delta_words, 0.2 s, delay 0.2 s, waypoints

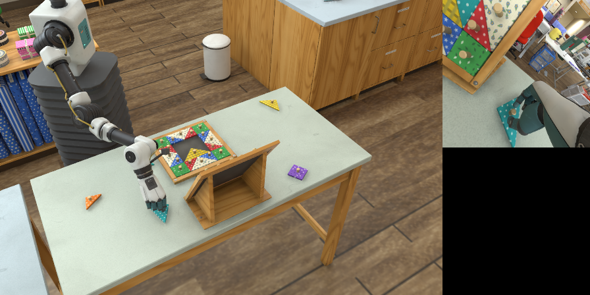R -253 1153 937, 0 100 1, 53 0 -85, 11, tips 15 27 125, 15 64 126, 7 43 74, -10 40 66, -21 39 59. Base. Camera 1182, -2 68 74, 100 2 0

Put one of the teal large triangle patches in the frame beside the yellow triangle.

R down 4 near 1 tipaway 0 close 11t500507500i501489500m499500500r500500500l501500500 B500500500
